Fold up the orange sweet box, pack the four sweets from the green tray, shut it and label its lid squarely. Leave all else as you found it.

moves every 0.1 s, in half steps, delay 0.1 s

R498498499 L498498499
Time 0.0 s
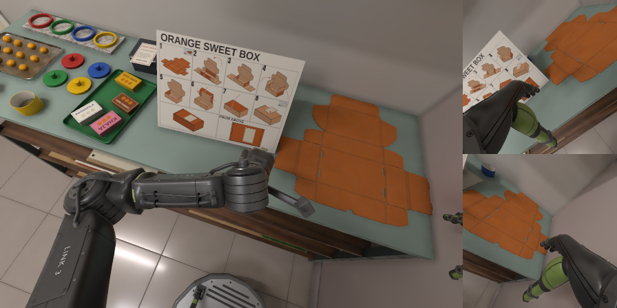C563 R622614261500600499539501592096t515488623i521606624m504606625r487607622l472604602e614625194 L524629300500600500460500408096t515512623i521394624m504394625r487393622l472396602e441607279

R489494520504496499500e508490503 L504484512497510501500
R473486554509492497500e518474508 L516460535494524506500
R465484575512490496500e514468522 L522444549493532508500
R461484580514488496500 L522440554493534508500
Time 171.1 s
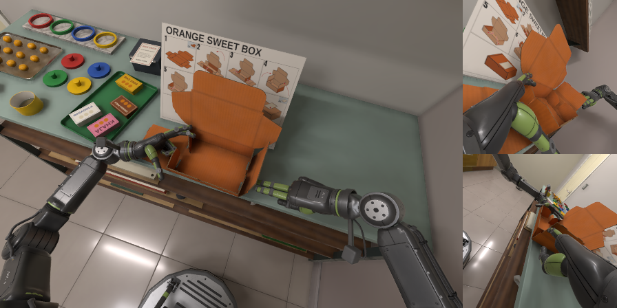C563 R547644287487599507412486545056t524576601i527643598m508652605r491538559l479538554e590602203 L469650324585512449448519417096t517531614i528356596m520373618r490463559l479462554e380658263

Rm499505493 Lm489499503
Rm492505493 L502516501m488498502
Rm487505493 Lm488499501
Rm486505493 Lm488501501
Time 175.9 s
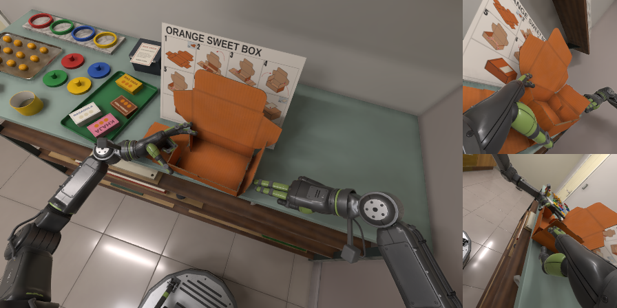C563 R546645287487599506412486545061t524576601i527644597m515660592r491538559l479538554e589602203 L470648326587513453451523416096t508510623i527357597m511372621r490463559l479462554e381659263

Rm486489514 Lt505489503m488494494
Rm487491511 Lm488495494
Rm489494507 Lt503500500m488500498
Rm495495505 L501508498492500504500t501508498m488504503
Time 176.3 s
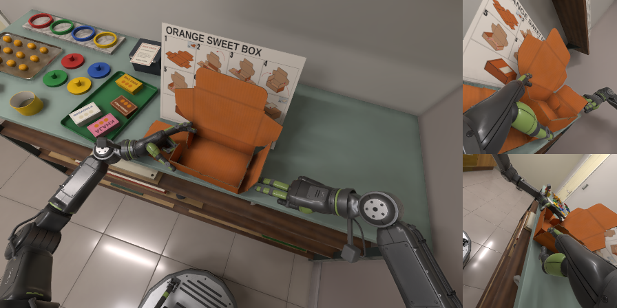C563 R546645287487599507412486545056t524576601i527644597m498649606r491538559l479538554e589602203 L470648326587513453451523416096t512500626i527357597m507365614r490463559l479462554e381659263

Rm504501500 L503516499488500504500t498510497m488506506
Rm513507493 L503524497485500508500t494506498m488506506
Rm513512487 L501526496t494501499m488506506
Rm514509489 L500498500500500500500m488510507
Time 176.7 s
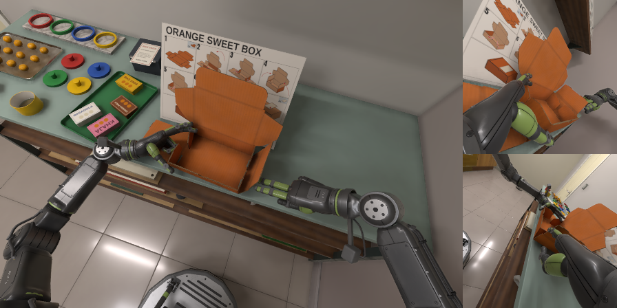C563 R547645287487599507412486545057t524576601i527644597m503651605r491538559l479538554e589602203 L470648326587513453451520415096t509509623i527357597m510363615r490463559l479462554e381658264

Rm512505491 Lm488515509
Rm506504493 Lm492514507
Rm496503495 Lt506499501m493511505
Rm486498503 Lt507498501m492510504
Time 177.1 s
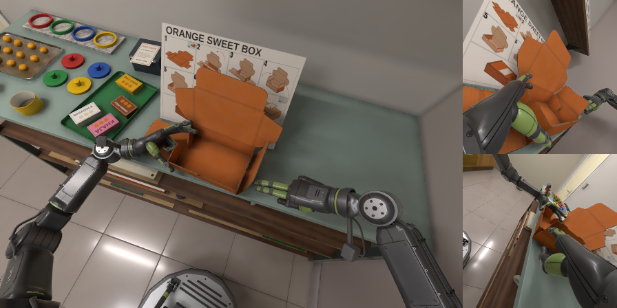C563 R547645288487599506412486545060t524576601i527644597m515658595r491538559l479538554e589602203 L470647327587513453452524416096t506508623i527357597m505372621r490463559l479462554e381659264

Rm486492510
Rm487489512 L502512494492502504500t504498500
R501498498m489490510 L503524492487502506500t502500500
Rm495494506 L503532491483502507500t495501500
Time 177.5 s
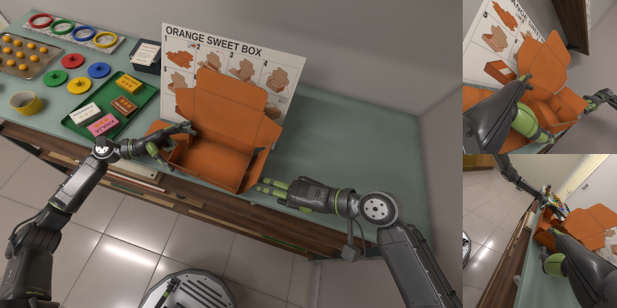C563 R547645288487599507412486545056t524576601i527644597m498649606r491538559l479538554e589602203 L470647326587512453451523416096t514506624i527357597m506374622r490463559l479462554e381659264

Rm505498503 L503530492485502508500t493501500
Rm509506496 L502526494t493500499
Ri501500500m508508493
Rm506508492 L500500500500500500500t499499500
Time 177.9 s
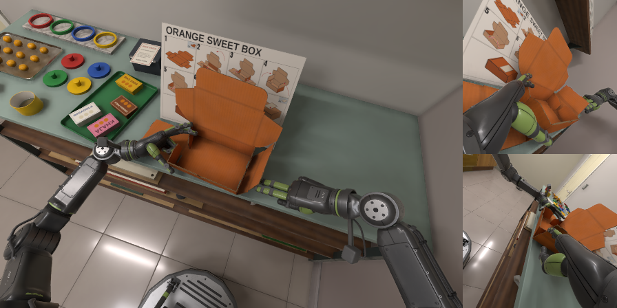C563 R547645287487599507412486545055t524576601i526644597m501649607r491538559l479538554e589602203 L470648326587512452451521415096t507508623i527357597m512371620r490463559l479462554e381658263

Rm506505493
Rm506505493 Lt505500501
Rm504505493 Lt507499501
Rm501505493 L501508496t507499501
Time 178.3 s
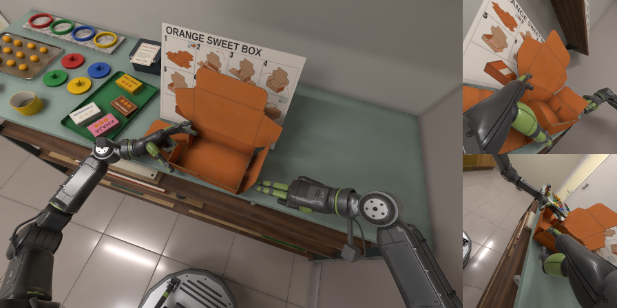C563 R547645288487599506412486545058t524576601i527643597m508653603r491538559l479538554e589602203 L470647326587513453451524416096t508508623i527357597m505375622r490463559l479462554e382659263

Rm496505493 Lt505499501
Rm492505493 L501512496491502503500t504500500
Rm489505493 L502524494485502508500t504500499
Rm490504493 L503532492482502509500t505500499
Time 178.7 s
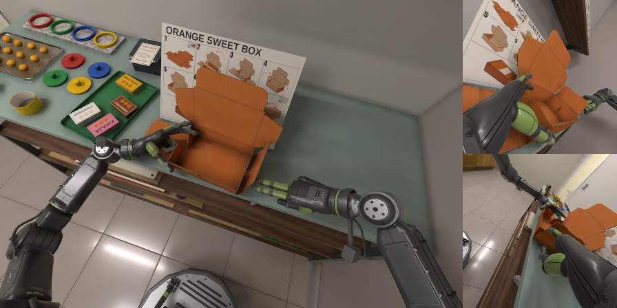C563 R547645287487599506412486545059t524576601i527643597m503657598r491538559l479538554e589602203 L470647326587512452451523416096t515508624i527357597m506375622r490463559l479462554e382659264

Rm495504493 L503530492485502508500t496501499
Rm503502497 Lt491500500
Rm511498503 L503526497t489500500
Rm514493510 Lt493499500
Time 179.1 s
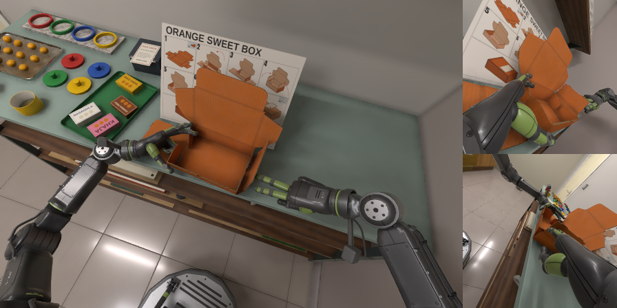C563 R547645287487599507412486545061t524576601i527643597m498660593r491538559l479538554e589602203 L470648326587512452451520416096t511508623i527357597m512372621r490463559l479462554e381659263

Rm513487514
Rm510486514 L500500500500500500500
Rm502488511 Lt503499501
Rm493498503 Lt507499501
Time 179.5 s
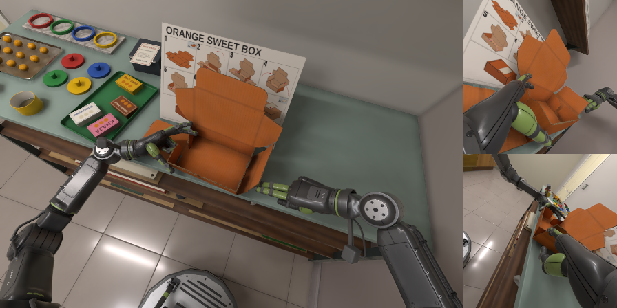C563 R547645287487599507412486545054t524576601i527643597m514645610r491538559l479538554e590602203 L470648326587513453451525416096t506508623i527357597m506375622r490463559l479462554e382659263

Ri499500499m490507494 Lt509498501
Ri498500499m493510491 L501508496t509497501
Ri498501498m497508492 L501514496488500504500t506499500
Ri500501500m498509489 L502526494482502509500t495500500
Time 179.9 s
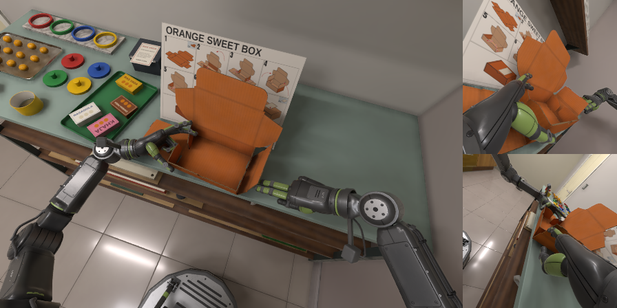C563 R547645287487599506412486545056t524576601i526643597m505650606r491538559l479538554e590602203 L470647327587512453451524416096t516506624i527357597m506375623r490463559l479462554e382659263

Rm498508490 L503532492480502510500t491502499
Ri501499501m498506491 Lt490501499
Lt494500499m485508504
Rm501501498
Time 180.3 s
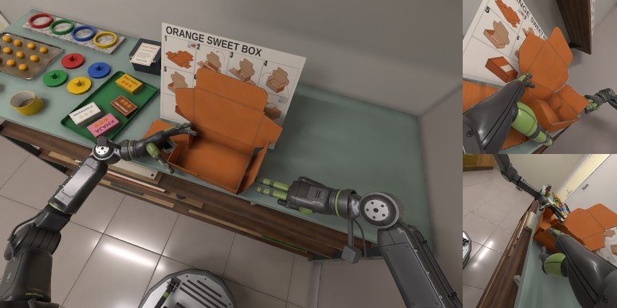C563 R547645287487599507412486545059t524576601i526643597m503657596r491538559l479538554e589602203 L470648326587512452451520415096t507508623i527357597m513372621r490463559l479462554e381659263

Rm502496505
Rm503492511 L500500500500500500500
Rm504492510
Rm503492509 Lt501500500
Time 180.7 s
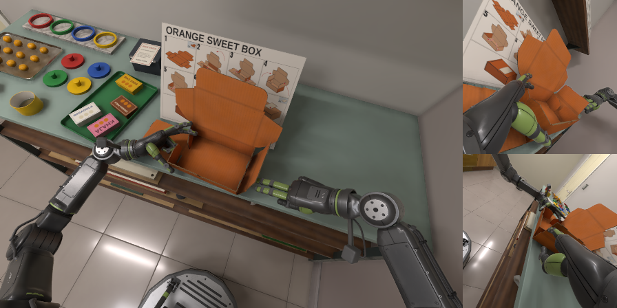C563 R547645287487599507412486545057t524576601i527643597m505652604r491538559l479538554e589602203 L470647326587513453451524416096t505508623i527357597m506375623r490463559l479462554e382659263

Rm501496504 Lt507500501
Rm498502498 Lt506499501
Rm495509490 Lt505498501
Rm493509489 Lt504498500
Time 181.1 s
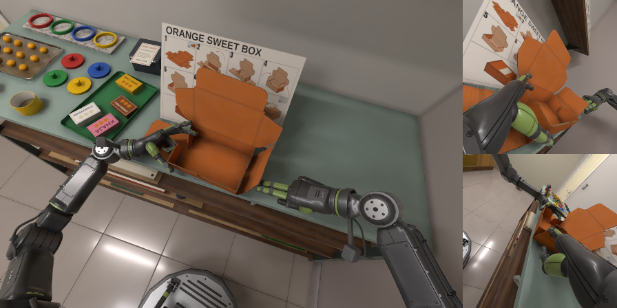C563 R547645287487599506412486545055t524576601i527643597m506648608r491538559l479538554e590602203 L470647326587512453451523416096t511508624i527357597m506375623r490463559l479462554e382659263

Rm494508490 L502520494487502506500t505496501
Rm497507490 L503532492482502509500t505496501
Rm501505493 L502534494483502507500t497501500
Rm506502498 Lt492503499
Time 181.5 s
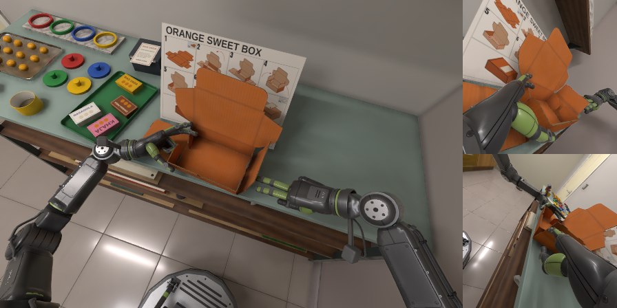C563 R547645287487599507412486545060t524576601i527643597m500657596r491538559l479538554e589602203 L470648326587512452451520415096t516504625i527357597m512373621r490463559l479462554e381659263

Rm510496505 L503526497487502506500t492504499
Rm512490511 Lt495501499
Rm509488513 L499500502500500500500t497500500
Rm502488512
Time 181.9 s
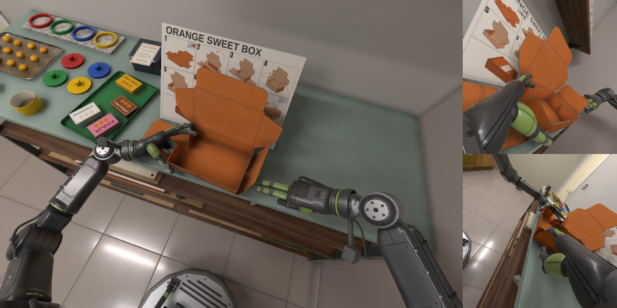C563 R547645287487599507412486545057t524576601i527643597m511651604r491538559l479538554e589602203 L470648326587512452451521416096t507508623i527357597m512373621r490463559l479462554e382659263

Rm494495506 Lt500499500
Rm487503497 Lt503499501
Ri500501500m492508492 Lt505498501
Ri500500501m498508492 Lt508498501
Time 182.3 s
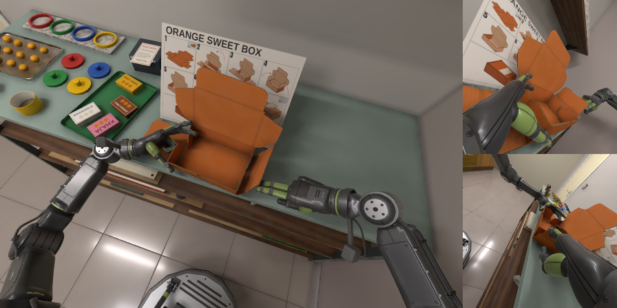C563 R547645287487599506412486545054t524576601i527643597m504646609r491538559l479538554e589602203 L470647327587512453451524416096t507508623i527357597m506376623r490463559l479462554e382660263

Ri500500501m502510489 L504518495488500504500t509498501
R500498500m504511486 L504530493482502509500
Ri500500499m504509487 L503534492482502511500t505497500
Ri500502498 Lt498500500
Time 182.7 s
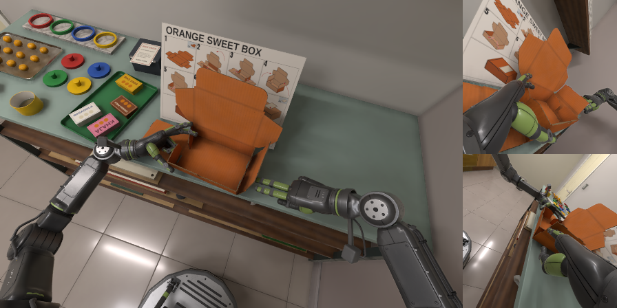C563 R547645287488599507412486545060t524576601i526643598m505657597r491538559l479538554e589602203 L470648326587512452450520416096t517506624i527357597m512373622r490463559l479462554e382659263

Ri501503496m501500500 Lt491502499
Rm498493510 Lt489502499
Rm496491512 Lt492501499
Rm494489513
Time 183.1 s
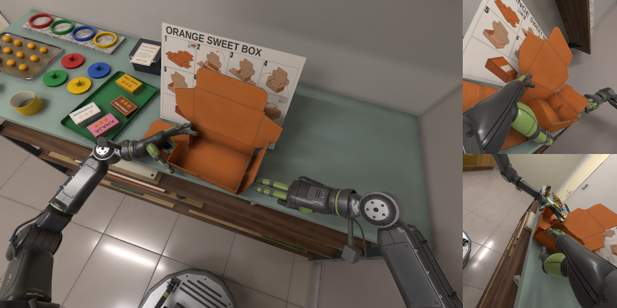C563 R547645287487599507412486545059t524576601i527644596m506656599r491538559l479538554e589602203 L470649326587512452451520415096t508507624i527357597m513373621r490463559l479462554e382659263

Rm494488512 L499500502500500500500t498500500
Rm496492507
Ri500502497m501501499 Lt501499500
Ri500504494m504508492 Lt504498501
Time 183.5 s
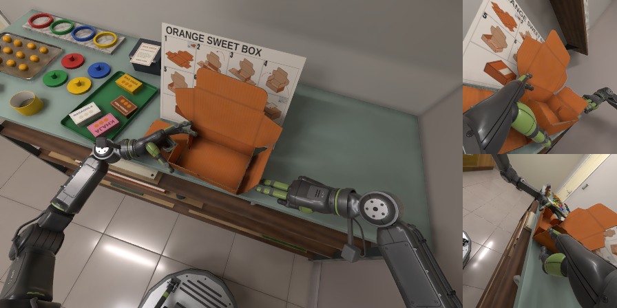C563 R547645288487599506412486545053t524576601i527644596m500643612r491538559l479538554e589602203 L470647326587513453451524416096t505509623i527357597m506376623r490463559l479462554e383660263

Ri499505494m504509492 Lt506497501
Rm503506494 Lt506498501
Ri500501498m503507491 L504520495487502506500t505499501
Ri500496505m504505493 L504532493480502508500t503501500
